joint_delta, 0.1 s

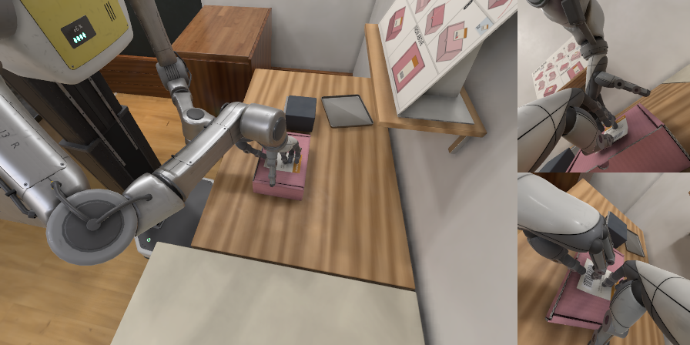R joints 47 33 -67 104 48 -63 -3, 574 -38 912, 9 -24 -97, 26 94 -21, 100, tips 9 -10 133, 23 102 138, 10 110 135, -12 113 131. L joints 1 6 -53 92 -72 -60 84, 522 9 916, 64 9 -76, -76 -9 -65, 12, tips 16 -36 134, 25 -65 135, 7 -64 135, -11 -65 131. Torso joints 875. Base. Camera 642 -452 1478, -18 56 -81, 96 27 -3

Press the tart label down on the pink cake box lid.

R505489490479498485505504t500500500i502511496m494510500r500500500 L501500501499503501499501t500500500i500500500m500500500r500500500 T499 B500500500
